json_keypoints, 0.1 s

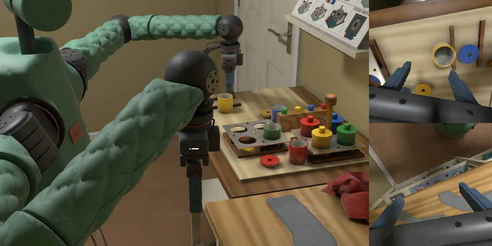R 447 -423 1125, 0 0 -100, 0 100 0, 110. L 600 492 971, 0 -1 -100, 19 98 -1, 76. Base. Camera 436 -1180 1603, 0 91 -42, 100 -1 -4
{"right": {"points": [447.6, -423.3, 1244.5, 447.4, -488.4, 1124.6, 447.4, -358.4, 1124.5]}, "left": {"points": [600.1, 493.2, 1090.9, 609.1, 538.8, 970.4, 591.0, 444.9, 971.5]}, "base": [0.0, 0.0, 0.000]}

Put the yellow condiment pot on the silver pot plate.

{"right": {"points": [447.0, -422.8, 1245.0, 446.8, -487.9, 1125.0, 446.8, -357.9, 1124.9]}, "left": {"points": [588.8, 522.1, 1076.8, 595.7, 568.5, 956.4, 581.1, 473.8, 957.2]}}
